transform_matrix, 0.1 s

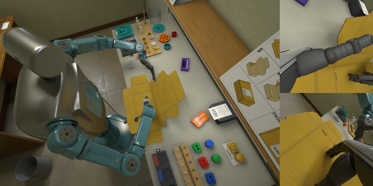R 424 -54 15, 10 1 -99, 7 100 2, 96, tips 15 -13 123, 21 104 125, 4 106 125. L 481 153 75, -50 -81 -30, -71 18 68, 95, tips 116 -11 65, 23 -120 118, 4 -121 123. Base. Camera 388 -440 993, 1 47 -88, 96 -26 -13
right matrix: -0.992 0.075 0.105 0.424 0.076 0.997 0.011 -0.054 -0.104 0.019 -0.994 0.015; gripper: 0.096; thumb: 0.015 -0.013 0.123; index: 0.021 0.104 0.125; middle: 0.004 0.106 0.125
left matrix: 0.496 -0.710 -0.500 0.481 -0.557 0.182 -0.810 0.153 0.666 0.681 -0.305 0.075; gripper: 0.095; thumb: 0.116 -0.011 0.065; index: 0.023 -0.120 0.118; middle: 0.004 -0.121 0.123
base: 0.000 0.000 0.000

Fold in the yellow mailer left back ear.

right matrix: -0.992 0.076 0.099 0.422 0.076 0.997 -0.004 -0.055 -0.099 0.003 -0.995 0.006; thumb: 0.015 -0.012 0.123; index: 0.021 0.106 0.124
left matrix: 0.497 -0.708 -0.501 0.482 -0.556 0.183 -0.811 0.153 0.666 0.682 -0.303 0.074; thumb: 0.116 -0.011 0.066; index: 0.023 -0.121 0.117
